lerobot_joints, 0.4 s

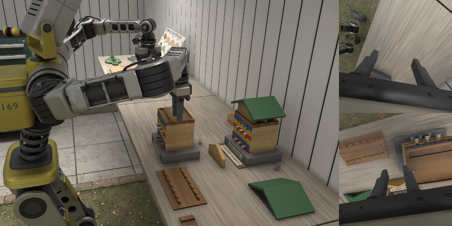R joints 110 32 -104 96 -74 85 63, 456 -116 200, 1 0 -100, 3 100 0, 32. L joints 116 54 -108 91 -75 93 -41, 470 305 232, 0 0 -100, 97 25 0, 74. Torso joints 436. Base. Camera 85 -1072 666, 31 86 -41, 94 -33 1
{"right_j1.pos": 110.2, "right_j2.pos": 31.5, "right_j3.pos": -103.8, "right_j4.pos": 95.9, "right_j5.pos": -73.9, "right_j6.pos": 84.9, "right_j7.pos": 63.4, "right_grip.pos": 29, "left_j1.pos": 116.1, "left_j2.pos": 54.2, "left_j3.pos": -107.8, "left_j4.pos": 90.7, "left_j5.pos": -75.0, "left_j6.pos": 93.5, "left_j7.pos": -41.1, "left_grip.pos": 67, "t1.pos": 435.8, "forward.pos": 0.0, "left.pos": 0.0, "turn_left.pos": 0.0}

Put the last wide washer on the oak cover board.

{"right_j1.pos": 109.7, "right_j2.pos": 50.6, "right_j3.pos": -109.2, "right_j4.pos": 106.7, "right_j5.pos": -79.6, "right_j6.pos": 82.5, "right_j7.pos": 55.1, "right_grip.pos": 29, "left_j1.pos": 116.1, "left_j2.pos": 54.2, "left_j3.pos": -107.8, "left_j4.pos": 90.8, "left_j5.pos": -75.1, "left_j6.pos": 93.5, "left_j7.pos": -41.0, "left_grip.pos": 67, "t1.pos": 436.0, "forward.pos": 0.2, "left.pos": 0.0, "turn_left.pos": 0.0}
